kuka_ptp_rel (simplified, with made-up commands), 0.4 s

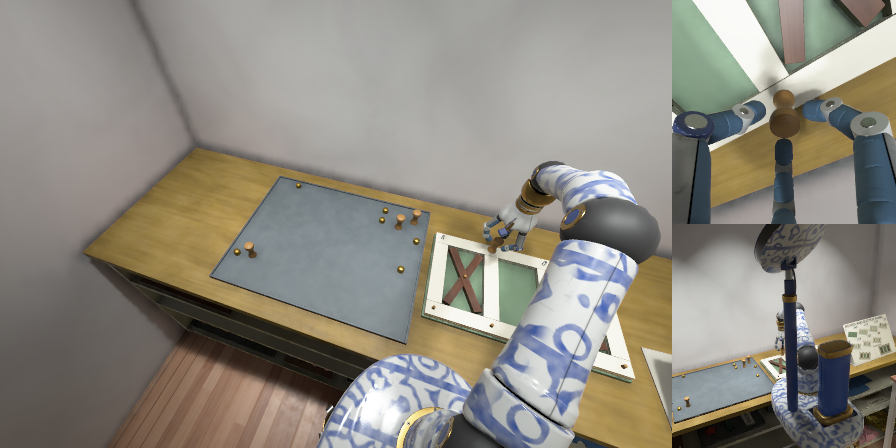R joints 19 56 12 66 -11 59 -36, 642 -125 85, 1 2 -100, 87 49 2, 39, tips 0 -27 146, 24 13 146, -24 13 146. Torso joints 574. Base. Camera 12 176 772, 60 21 -78, 33 -94 0

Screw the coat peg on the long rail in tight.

PTP_REL {A1 5.64, A2 1.07, A3 10.93, A4 0.96, A5 -11.04, A6 0.77, A7 -40.92}
GRIP(38.1)
